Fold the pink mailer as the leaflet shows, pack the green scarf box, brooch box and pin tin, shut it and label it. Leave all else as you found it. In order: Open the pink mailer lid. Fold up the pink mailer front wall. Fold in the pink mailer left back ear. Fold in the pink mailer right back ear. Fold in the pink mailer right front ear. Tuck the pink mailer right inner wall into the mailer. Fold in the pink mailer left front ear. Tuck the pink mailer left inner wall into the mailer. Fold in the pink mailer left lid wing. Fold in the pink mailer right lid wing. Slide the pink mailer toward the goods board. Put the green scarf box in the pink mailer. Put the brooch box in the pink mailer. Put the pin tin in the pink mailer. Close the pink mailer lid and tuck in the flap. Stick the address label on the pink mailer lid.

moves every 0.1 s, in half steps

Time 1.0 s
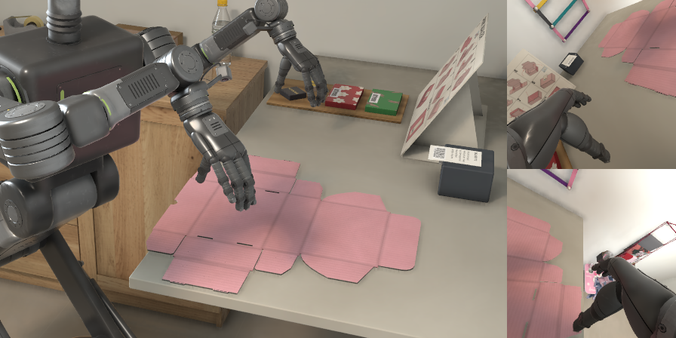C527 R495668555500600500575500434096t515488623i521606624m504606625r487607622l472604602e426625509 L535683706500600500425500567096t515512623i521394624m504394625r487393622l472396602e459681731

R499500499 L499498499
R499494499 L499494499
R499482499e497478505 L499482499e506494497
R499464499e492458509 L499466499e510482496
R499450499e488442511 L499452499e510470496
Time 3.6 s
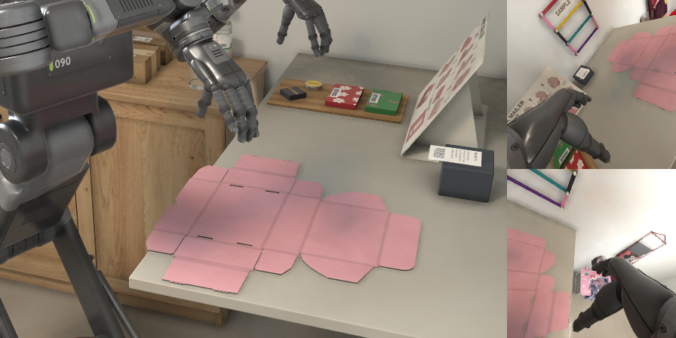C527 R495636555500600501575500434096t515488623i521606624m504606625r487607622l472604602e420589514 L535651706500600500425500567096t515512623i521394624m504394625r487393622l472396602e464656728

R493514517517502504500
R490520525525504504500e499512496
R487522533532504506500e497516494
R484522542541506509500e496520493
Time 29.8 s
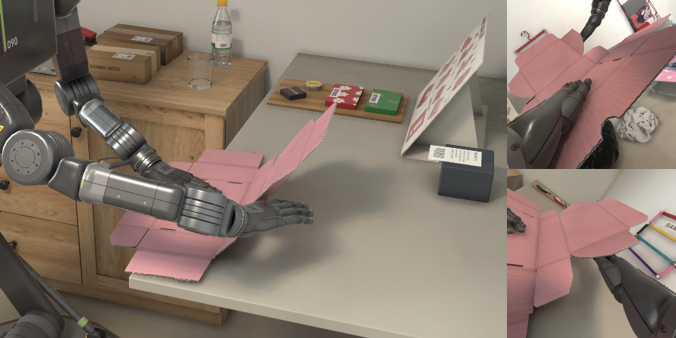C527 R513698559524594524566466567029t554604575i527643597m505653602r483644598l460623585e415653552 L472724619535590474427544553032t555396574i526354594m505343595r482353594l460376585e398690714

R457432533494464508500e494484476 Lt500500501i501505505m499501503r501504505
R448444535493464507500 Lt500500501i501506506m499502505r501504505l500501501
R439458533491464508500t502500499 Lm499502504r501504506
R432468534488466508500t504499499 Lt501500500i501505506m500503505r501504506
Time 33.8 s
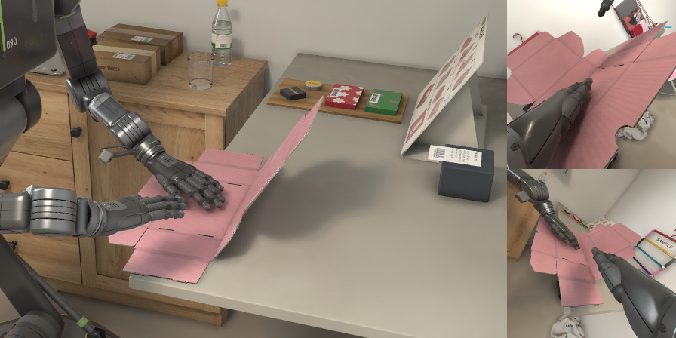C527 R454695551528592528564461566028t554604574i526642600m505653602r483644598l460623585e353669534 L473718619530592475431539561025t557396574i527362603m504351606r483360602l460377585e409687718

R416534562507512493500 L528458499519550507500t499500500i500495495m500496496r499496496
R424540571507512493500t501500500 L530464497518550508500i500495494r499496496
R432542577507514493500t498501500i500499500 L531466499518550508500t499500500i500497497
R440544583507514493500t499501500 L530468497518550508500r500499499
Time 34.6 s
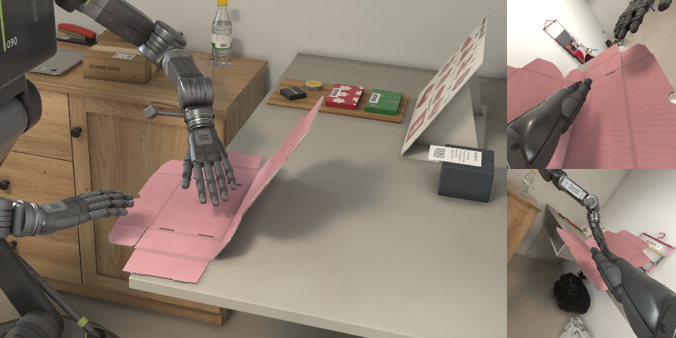C527 R428710579542586530570448549029t556604574i527643597m505653602r483644598l460623585e317674561 L483705619509599487485514598030t555396574i527356597m504347602r482355598l460377585e453658722

R484514527t499500500 L530466492518550508500
L529468493518550508500
L527468492518550508500
L522474494514542506500
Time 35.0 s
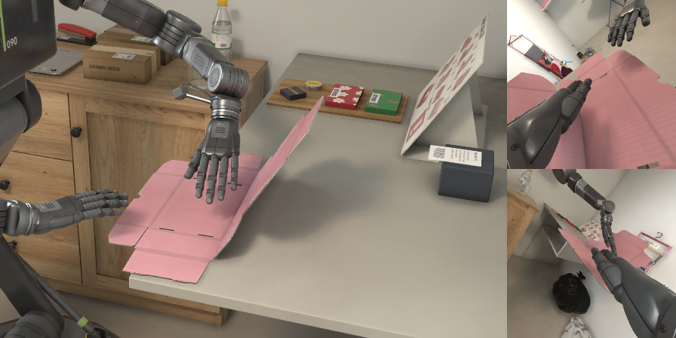C527 R426712583544585529571447547029t555604574i527643597m505653602r483644598l460623585e315674565 L489699618502600498518502598030t555396574i527357596m504347602r482355598l460377585e462648711

L512484495507524502500i500500501
L503494500
hold
hold
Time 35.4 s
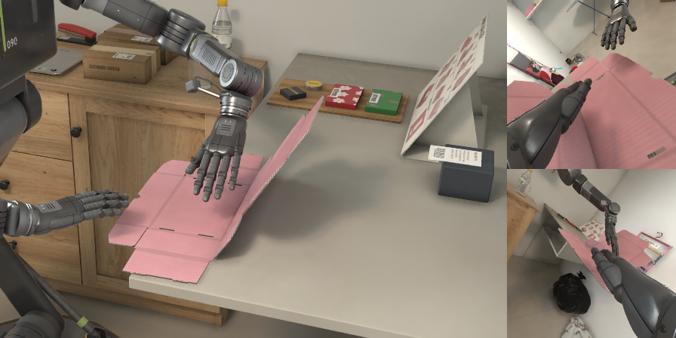C527 R426712583543585530571447547029t555604574i527643597m505653602r483644598l460623585e315674565 L490697617501600501528499596030t555396574i527356597m504347602r482355598l460377585e464646707

hold
Li500500499
hold
L500500500i500500499
hold
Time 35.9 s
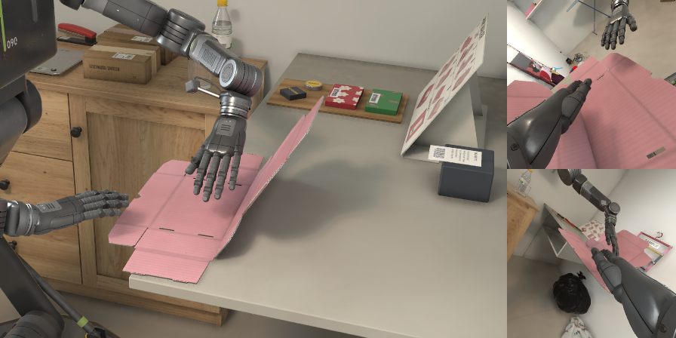C527 R426712583543585530571447547029t555604574i527643597m505653602r483644598l460623585e315674565 L490697617501600501528499596030t555396574i527357596m504347602r482355598l460377585e464646707

hold
B497499501
L500498500 B486498502
B473496504
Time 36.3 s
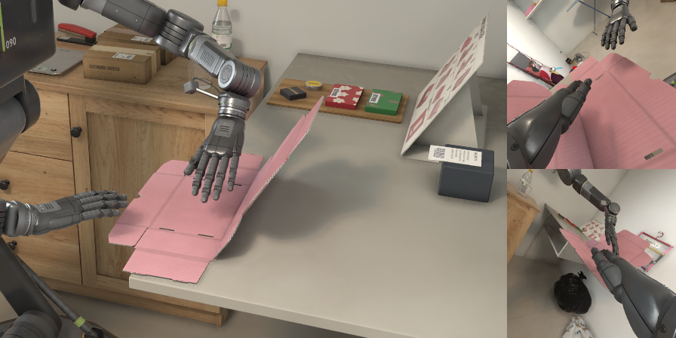C527 R425713583543585530571448547029t555604574i527643597m505653602r483644598l460623585e313674565 L488698618500600501528499596030t555396574i527357596m504347602r482355598l460377585e462646708

R491496502 L491494502500500500500 B465494505
B469494505
B481497503
hold
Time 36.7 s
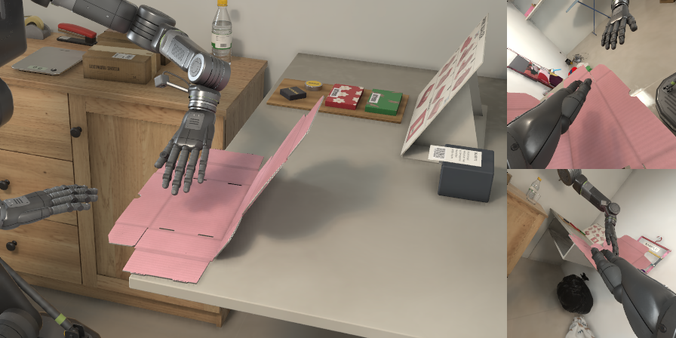C527 R411711586544585530570447548029t555604574i527643597m505653602r483644598l460623585e301674566 L473696621501600501527499596030t555396574i527357596m504347602r482355598l460377585e449646710

hold
hold
hold
hold
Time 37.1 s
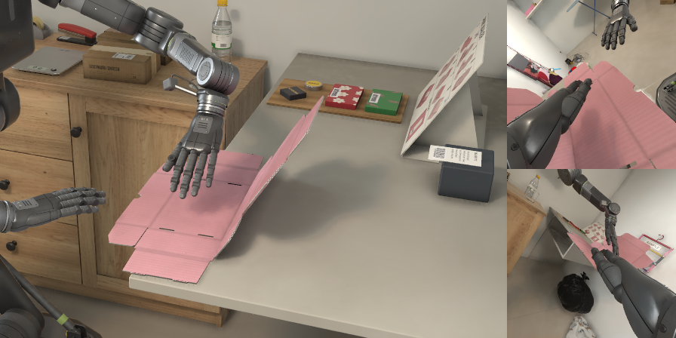C527 R414712585543585530571448548029t555604574i527643597m505653602r483644598l460623585e302674566 L478697621500600501527499596030t555396574i527357596m504347602r482355598l460377585e449646710

hold
hold
hold
L503500500
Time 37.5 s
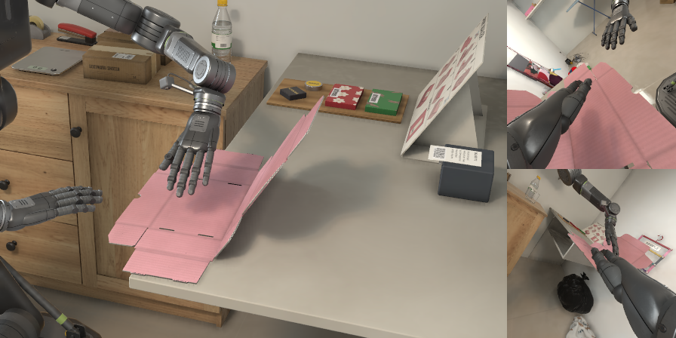C527 R413712585543585530570447548029t555604574i527643597m505653602r483644598l460623585e302674566 L476697621500600501527499596030t555396574i527357596m504347602r482355598l460377585e449646710

hold
hold
Lt506503502i499502504m500501501
Lt521524515i497511512m500507506r501503503l501501501
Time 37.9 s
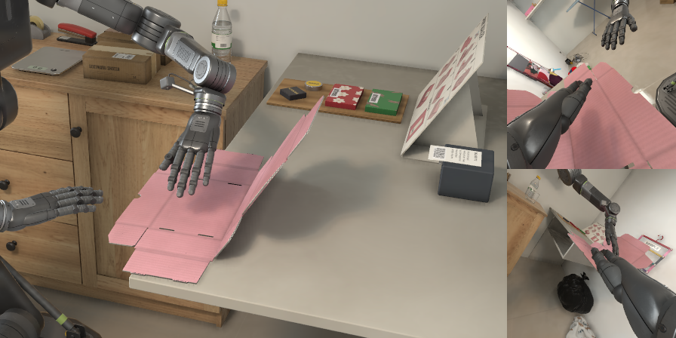C527 R413712585543585530570447548029t555604574i527643597m505653602r483644598l460623585e302674566 L476697621500600501527499596030t556397575i527357597m504347603r482355598l460377585e449646710

Lt519554534i495525522m500522516r502512511l503504505
L501500501t493581545i495533523m500536519r504527520l507510511
Lt448592537m500535515r504529518l509513513
Lt443567519i498516508m500523508r503520511l509514512
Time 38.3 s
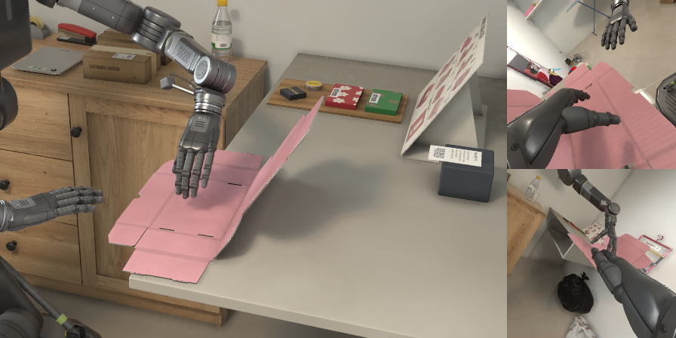C527 R413712585543585530570447548029t555604574i527643597m505653602r483644598l460623585e302674566 L476697621500600501527499596084t546487625i521390622m504385624r487383618l468388597e449646710

Lt462537503m500513503r502514506l505509507
Lt487516497l503505504
Lt493507498
hold
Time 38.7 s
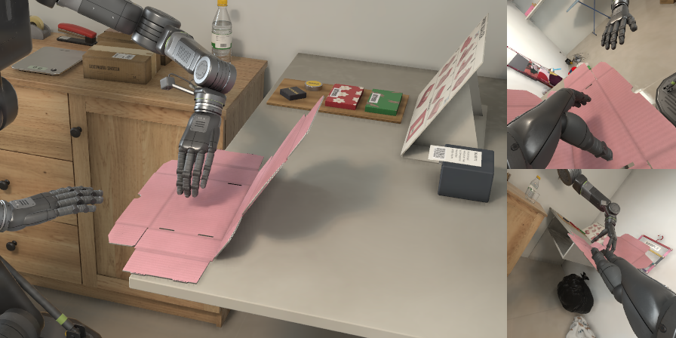C527 R413712585543585530570447548029t555604574i527643597m505653602r483644598l460623585e302674566 L476697621500600501527499596096t519512623i521394624m504394626r488392622l472395602e449646710

Lt495499500i500504501m500501500r500502500l500501501
R502510517500502497500 L511506498t498493501i500509501m500507500r500507500l500505503
R506524540505502493500 L526514493500498500500t499487501i500514501m500512500r500512500l500509505
R511542563506504489500 L539520489t499486501i500512500m500511500r500511500l501509504
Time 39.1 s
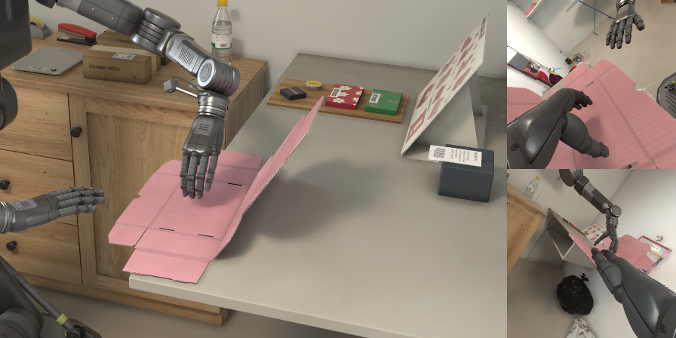C527 R414715590546583531569445546029t555604574i527643597m505653602r483644598l460623585e302675569 L479699620500600501526499597083t515503624i521406626m504402626r488402622l472402606e449647708

R514550576508504488500 L542522490t500495500i500504500m500511500r500511500l501509504
R514554582508504488500 L537524491500498500500t500496500i500503500m500505500r500504500l500503501
R517556582508504488500 L529526493t500499500i501500500m500499500r500504500l500503501
R522554569505504490500e523520547 L519526497499498499500t500488500i500507500m500501500
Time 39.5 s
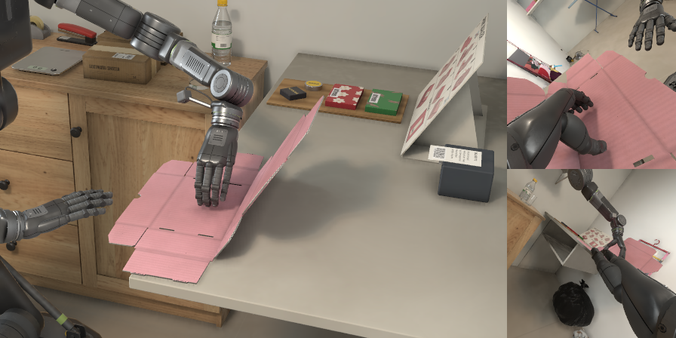C527 R418726606553577534566437541029t555604574i527643597m505653602r483644598l460623585e304680584 L486704618500600501525499597073t515497625i521410625m504408626r488409622l473410609e449647702

R525550558e530518519 L507526499t500499500i501500500m500501500
R533540540e536518492 L503524500t500489500i500505500m500505499
R541530531e543520494 L500528500t500504500i500498500m500502500
R550516517e544520493 L500530503t500504500i500498500
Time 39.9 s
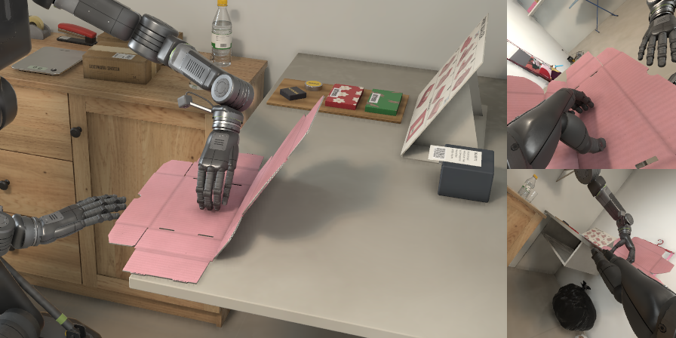C527 R424733614555577534565436540029t555604574i527643597m505653602r483644598l460623585e311684586 L487706618501600500525500597066t516494625i521413625m504411625r488410622l473412610e449648700

R553504509e546518494 Lm499500501
R545484503e531510486 Lt499503500i499496500
R528466499e511500477 Lt499503500i499495500
R517450495e499494466 Lt499504500
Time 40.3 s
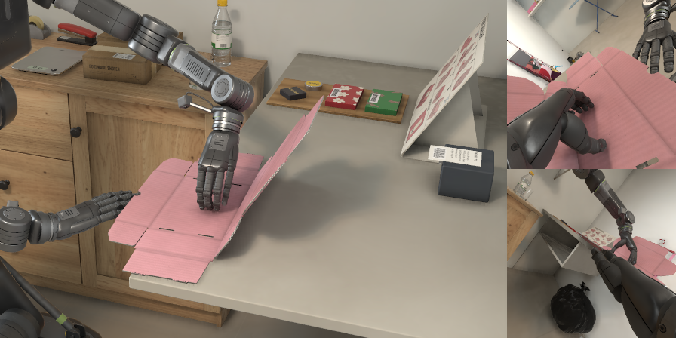C527 R431730615554577534565436541029t555604574i527643597m505653602r483643599l460623585e318686583 L487706617500600500525500597067t516495625i521414625m504412625r488410622l473412610e449648699

R513444494499500501500 Li499494500m499498501
R519442491497500505500m499501499r499502498 Li500493500
R523442490495500510500 Lm499497501
R532442488492500512500r498504495
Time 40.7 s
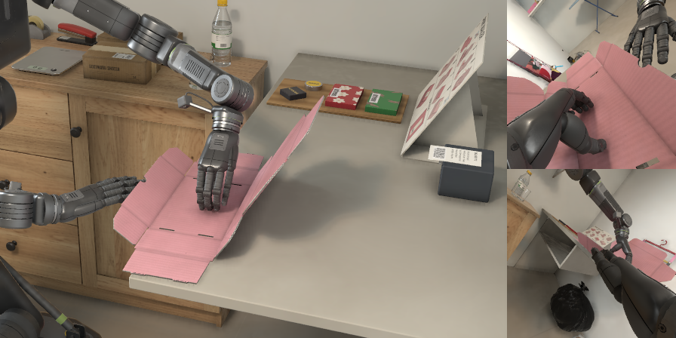C527 R433720613550580532568440542029t555604574i527643597m505653603r484641602l460622586e319685575 L487706617500600500525500597068t516495625i521412626m504412625r488410622l473412609e449648699

R536446484489500518500m499502498r498505494 L501530507t499504499i500494499m499496501
R544452480486500520500 Li500494499
R549458477484500525500r497507492l500502498 Lt498504499
R554468476483502529500m500499501r497508492 Lt498503500i500502500m499494501
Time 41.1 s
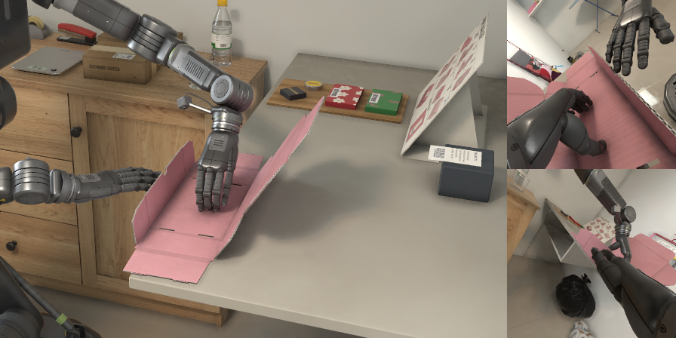C527 R440712609538589524575455548030t555604574i527643597m504654601r484643600l461622586e328688577 L487706617501600499525500597072t515496624i521406625m504413624r488410622l473412609e449648699

R555476475480502531500r496507492l499502498 Li500504501m499494502
R552490475480502534500l500501500e600504477 Lm499493502
R549500477480500534500r495503496e600496467 Li500503500
R535504482486502526500l500499501 Lm499492502
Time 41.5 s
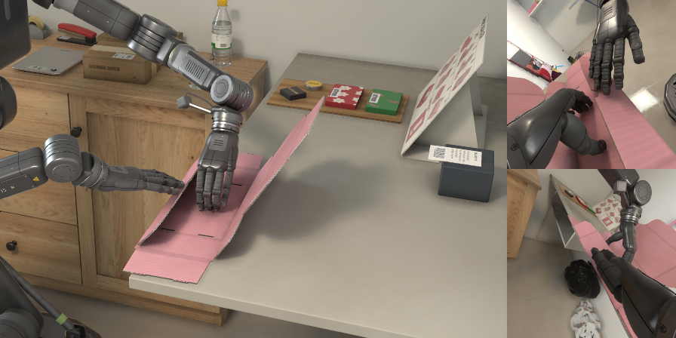C527 R449710605519597511582478552029t555604574i527643597m504653602r484649593l460624585e346689574 L487706617501600499525500597070t515496624i521409625m504413625r488410622l473412609e449648699

R519504491492502515500r494501498l499500500 Li500504500
Rr494499501l500500499 Lm499491502
R506506497r494498502l500499500 Lt498503501
Rr494498502l500499500 Lm499490502
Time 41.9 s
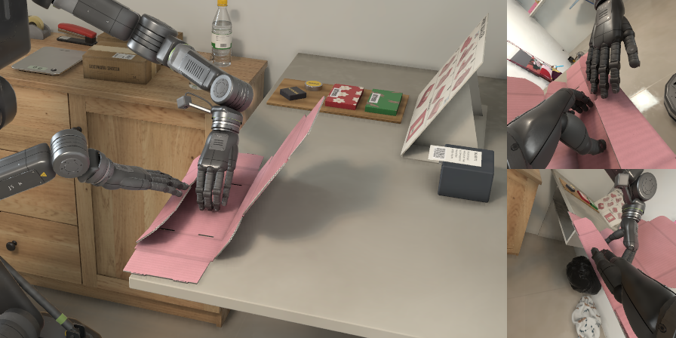C527 R449709604517598509583481552029t555604574i527643597m505653602r484649592l460623585e350689573 L487706617501600499525500597069t515496624i521411625m504413625r488410622l473412609e449648699

R499506499501500501500r494497503
R480502505509500489500r493497503 Li500499500
R457500512517502480500m499500499r494497503 Lt498507499
R435504515520502474500r496497503 Lt499499499i500502500m500498500
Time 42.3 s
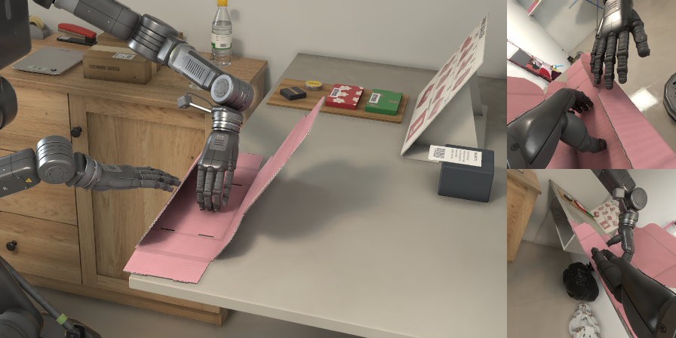C527 R444709606527595516580468550029t555604574i527643597m504653602r479647594l460623585e342689573 L487706617501600500525500597069t516495625i521411625m504412625r488410622l473411609e449648699

R423504507518502476500r498497503l500500501 Lt500490500i500507500m500502500
R416494487511500485500r499498503 Lt500482499i500510500m500505500
R419480463r500498503 Lt500485500i500508500m500504500
R432468442500502503500m500500501r504500501e427462458 Lt500490500i500505500m500502500
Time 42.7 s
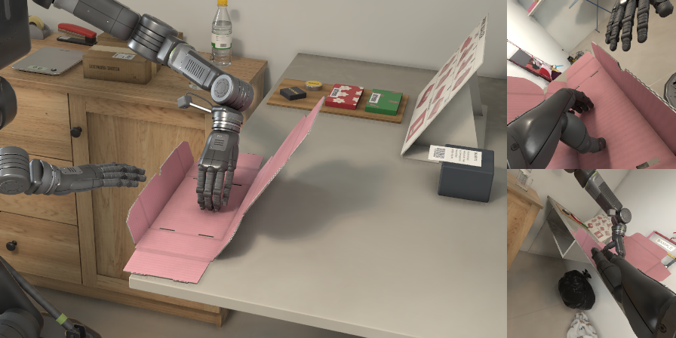C527 R429706602536591522577458548029t555604574i527643597m504653601r478644598l460623586e321684569 L487706617501600500525500597063t516492625i521414625m504414625r488410622l473411609e449648699

R450466426498506507500r505500500 Lt500494500i500502500
R471464413495508510500 Lt499497500i500500501m500499500
R494464409495508512500 Lt499499500i500499500m500498500
R523462412494512514500 Lt499500500
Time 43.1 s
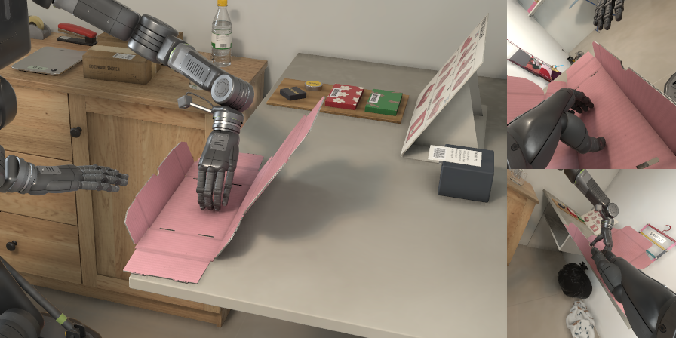C527 R423700588533593518581462545029t555604574i527643597m504653602r482644598l460623586e314677558 L487706617501600500525500597063t516491625i521414625m504413625r488410622l473411609e449648699

R551464422493514517500 Lt499501500
R577470442492514518500e602518470 Lt499502500i500498500
R595474456492514521500e626520479 Lm500498501
R602476467493516519500e635514486
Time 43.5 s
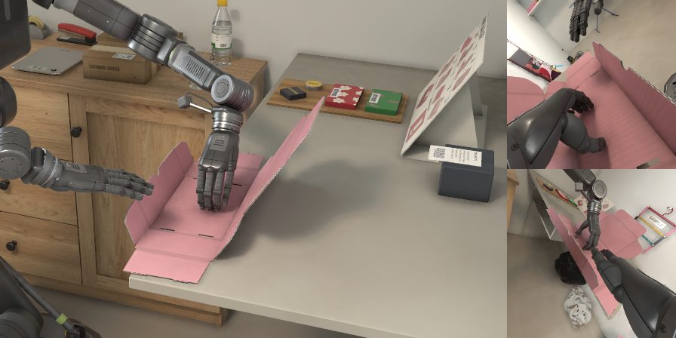C527 R437693574521597511589476538029t555604574i527643597m504653602r482645598l460623586e331679552 L487706617501600500525500597064t516492624i521414625m504413625r488410622l473411609e449648699

R604476469493516519500e635502486
R604478469492516518500e631492490 Lt499502500
R602476467492516518500e628482496
R602476467493516517500
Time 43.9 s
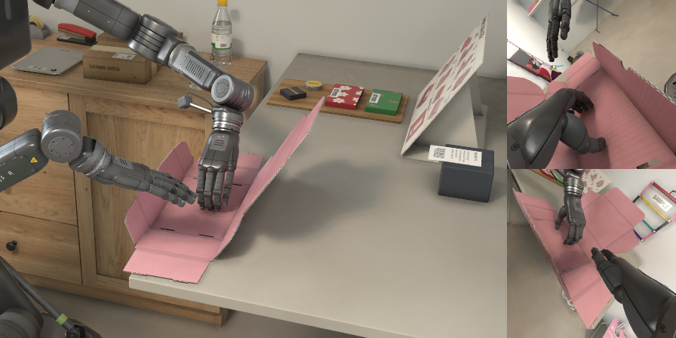C527 R456689568510599504595490528029t555604574i527643597m504653602r482645598l460623586e358678550 L487706617501600500525500597064t516492624i521414625m504413625r488410622l473411609e449648699

R599476470493514517500
R589480474494512514500
R569484478494510511500
R539492489497506505500
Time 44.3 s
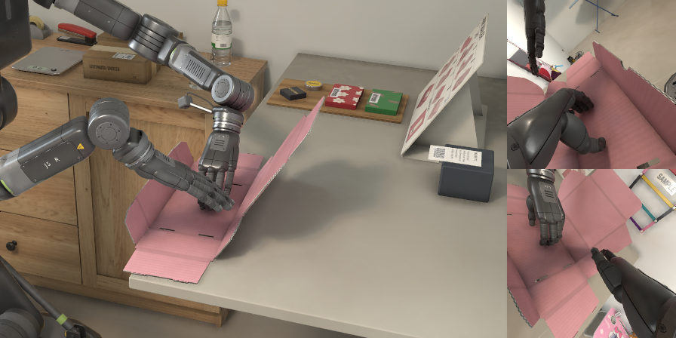C527 R472686563500600500598500521029t555604574i527643597m504653602r482645598l460623586e378671550 L487706617500600500525500597064t516492624i521414625m505413625r488410622l473411609e449648699

R516496497
hold
hold
hold
hold
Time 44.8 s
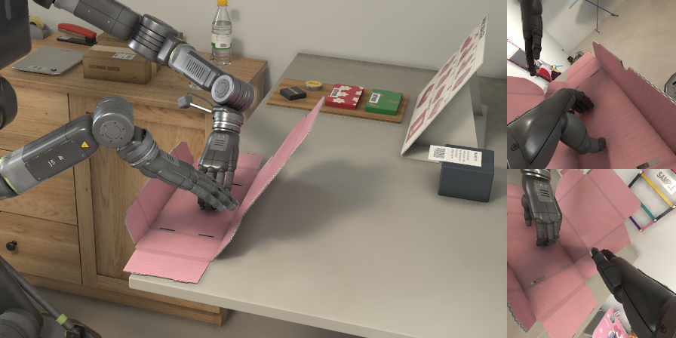C527 R472685563500600500598500521029t555604574i527643597m504653602r482645598l460623586e380670551 L487706617501600500525500597064t516492624i521414625m505413625r488410622l473411609e449648699

hold
R504502499
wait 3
Rt501500500i500500501
Rt515488507i499494508m500497504r500499501
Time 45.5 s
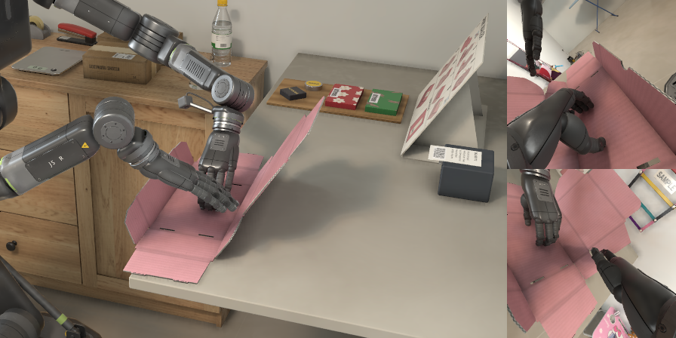C527 R473686562500600500598500521029t555604574i527643597m504653602r482645598l460623586e380670551 L487706617501600500525500597064t516492624i521414625m505413625r488410622l473411609e449648699

Rt523462524i497482517m500485512r501493508l501499502
Rt509432541i495474521m500469519r503480517l504496505
Rt471411544i495474518m500464518r504473519l508490511
Rt441417528i497484510m500469511r504472516l510484514
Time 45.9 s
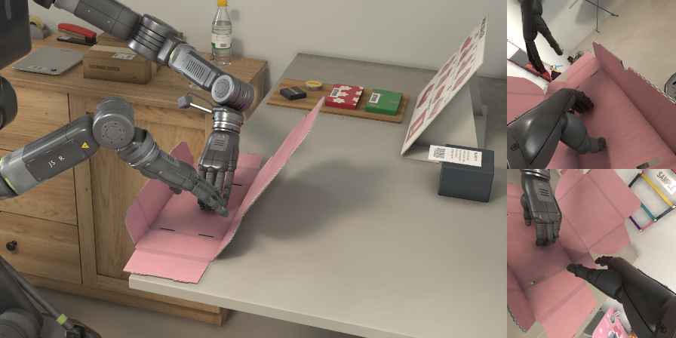C527 R473686562500600500598500521064t570543614i522620618m504625621r485627613l464619591e380670551 L487706617501600500525500597064t516492624i521414625m505413625r488410622l473411609e449648699

Rt447447510i499486506m500481504r503481508l508487511
Rt470473498m500491501r501489504
Rt489491497l502497502
Rt496504500i500498501m500496500r500494501l501496503 L500524508
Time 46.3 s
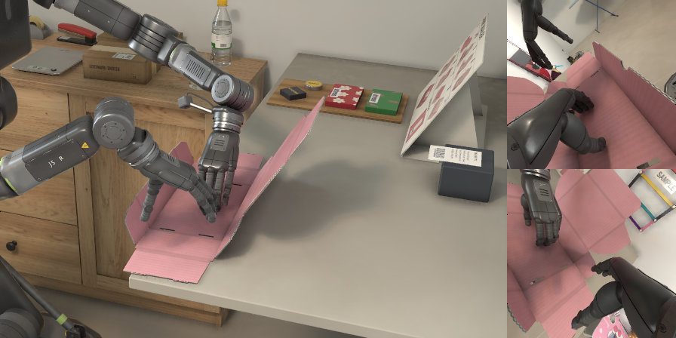C527 R473686562500600500598500521096t518489624i521602625m504607625r487607621l471605602e380670551 L487706617501600500525500597064t516492624i521414625m505413625r488410622l473411609e449648699

Rt497512501i500495500m500490500r500490500l501493504 L498504510
R504502507500494500500t499514501i500491500m500488500r500488500l501491505 L502484520503496500500
R508506530500476500500t499506500i500489499m500488500r500489500 L510472544501484501500t499502500i500498500
R511510557500456500500t500504499i500497499m500495500r500495500l500493503 L517466570500472500500t500502500
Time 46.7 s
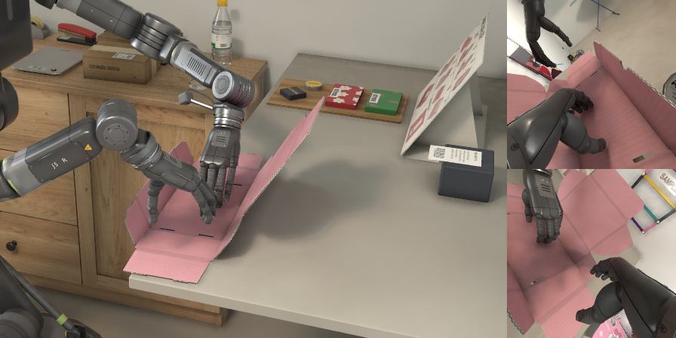C527 R474687564500600500596500526076t515502625i521593626m504594625r487595622l472597606e381670551 L488703621500600501521499598067t515494624i521412625m504411625r488410622l473411609e449647704

R514512576500444500500t500502500i500497500m500495500r500495500l500497501 L520476592499466499500t500502500
R517512582500438500500t500508500i500497500m500498500l500496501 L521484599499464499500e486490598
R520514582500436500500t500501500i500497500m500497500 L524488599499462501500e484488590
R520516579500436500500i500499500l501497501 L524488596499462501500e480486585
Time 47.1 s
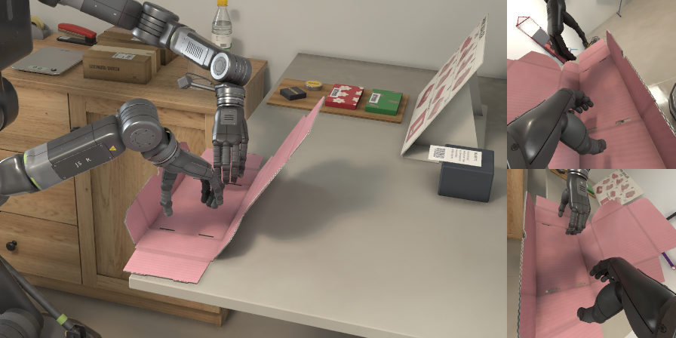C527 R477689579500600500578500562067t515507624i521589625m504590625r487590622l472591608e388667554 L492700639500600500497500600069t515495624i521411625m504411625r488410622l473411609e446646723

R520518579500436500500m500499500 L527488594500460500500
R518522578500438500500 L530490594500456500500
R515534570500442500500 L532494592500450500500
R512546559500448500500 L538496587500444500500
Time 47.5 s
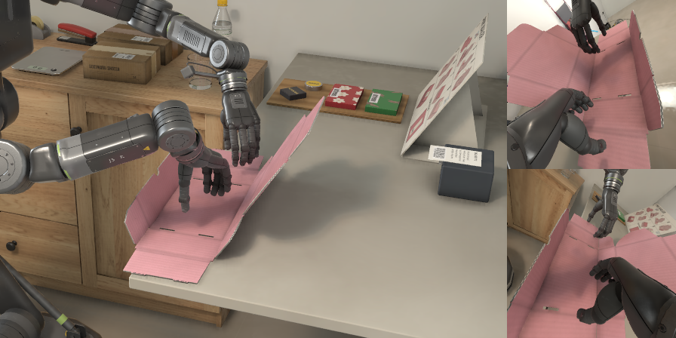C527 R481694594499600499546501589070t515504624i521589625m504589625r487590622l473590609e399662561 L498698657500600500468500595069t515495624i521411625m504411625r488410622l473411609e441643738

R508556541500458500500 L550498574500442500500
R504556526501470499500 L561502550500446500500
R501548510500482497500 L576504513500458500500
R499536501 L582506483501470499500
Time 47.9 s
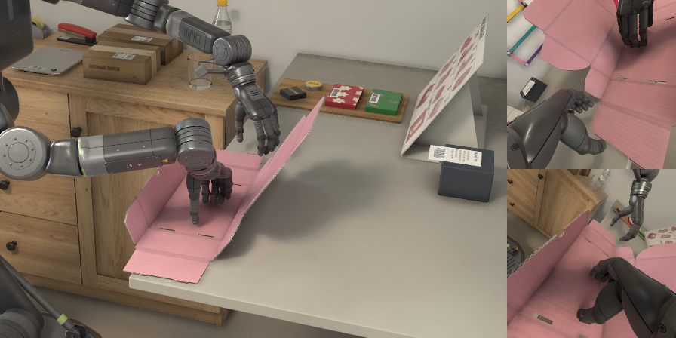C527 R483705601499600499525501597070t515504624i521589625m504589625r487590622l473590609e404660568 L510699668500600499436500577069t515495624i521411625m504411625r488410622l473411609e440643741

R499530499 L574504469501480499500
R496532496 L557504473501486499500
R495532497497502503500 L533502483
Rm499502501 L515502492
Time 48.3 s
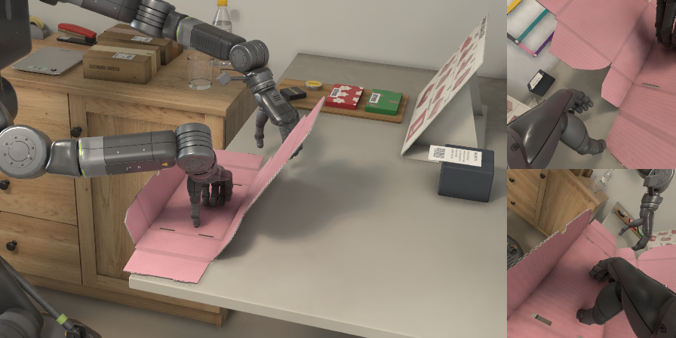C527 R483706601501600500524499597069t515503624i521588625m505588625r487590622l473590609e405660569 L521700664500600500429500570069t515495624i521411625m504411625r488410622l473411609e445644729

Rt500501501
Rt500502501m499503501 L500500497500500500500
R495532494i499502500m499504501 L500500497
Ri499503501 L500504482e505496493
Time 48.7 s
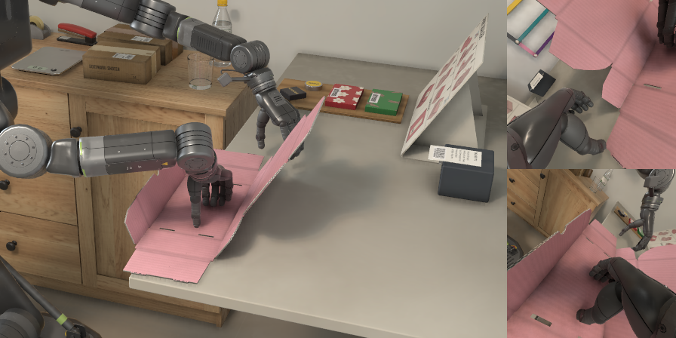C527 R483706601501600500524500597069t515503624i521588625m504587625r487590622l473590609e405660569 L522700664500600500428500570069t515495624i521411625m504411625r488410622l473411609e445644729

Rt500503501m499505502 L495508459
L480512445
Ri499504500m499505501 L460514447
Ri499502499m499502500l499502500 L444508467
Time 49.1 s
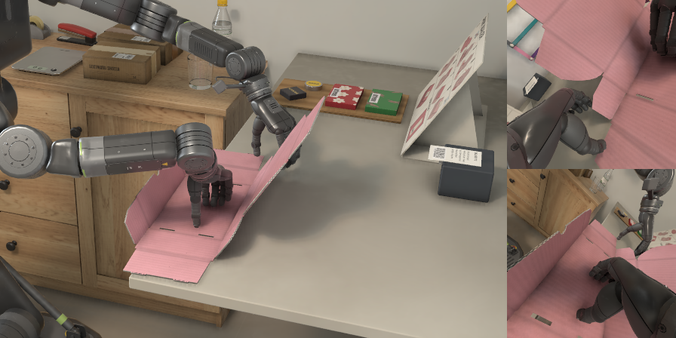C527 R483706601501600500524499597069t515504625i521588626m504588625r487590622l473590609e405660569 L518702655500600500428500570069t515495624i521411625m504411625r488410622l473411609e446645726

Rt500510500i500497500m500499500 L434500489
Rt501519499i499492500m500495500 L436486501
Rt501525498i499489500m500494500 L434480495
Rt501522499i499490500m500495500 L439480480501496501500
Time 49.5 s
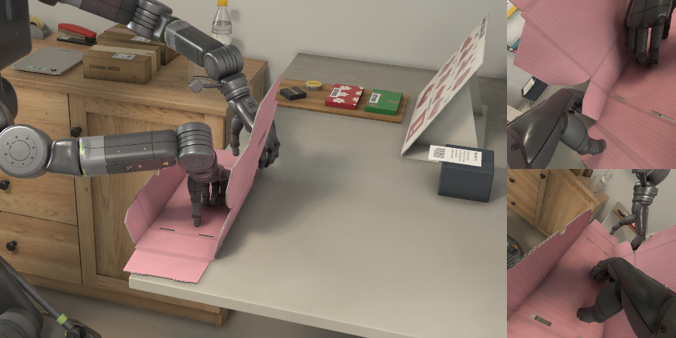C527 R483706601501600500524500597065t515506625i521587626m504587625r487590622l472592608e405660569 L505700654501600500428501570070t515495624i520410625m504411625r488410622l473411609e442646734

Rt501515499i499493500m500498500 L444486461501492501500
Rt500507500i499496500m500502500 L455492446500484500500i501501501
Rt500502500i499498500m500503500 L463496434497476497500
Rt500498500i499500500m500504500 L473500425496470496500
